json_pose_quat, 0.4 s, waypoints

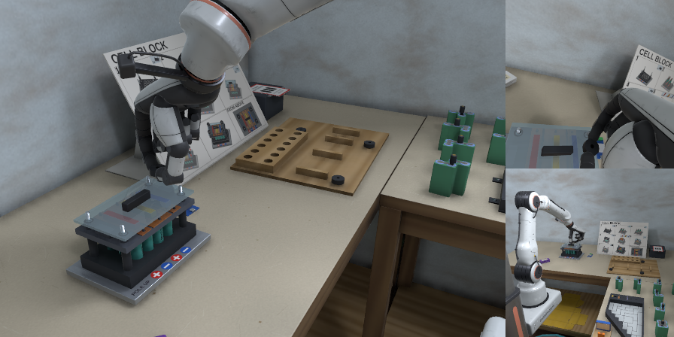R 674 27 126, 5 10 -99, 91 -41 0, 9, tips 25 45 154, 25 86 156, 9 64 88, -15 61 80, -31 60 72. Base. Camera 173 497 469, 51 -74 -44, -83 -56 0
{"arm": {"position": [0.674, 0.027, 0.126], "rotation": [0.030, -0.839, -0.541, -0.050], "gripper": 0.009, "thumb": [0.025, 0.045, 0.154], "index": [0.025, 0.086, 0.156], "middle": [0.009, 0.064, 0.088], "ring": [-0.015, 0.061, 0.080], "little": [-0.031, 0.060, 0.072]}, "base": [0.000, 0.000, 0.000]}

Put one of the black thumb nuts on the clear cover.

{"arm": {"position": [0.699, 0.122, 0.133], "rotation": [0.030, -0.851, -0.522, -0.051], "gripper": 0.000, "thumb": [0.026, 0.053, 0.151], "index": [0.026, 0.078, 0.153], "ring": [-0.015, 0.061, 0.079]}, "base": [-0.001, 0.000, 0.000]}
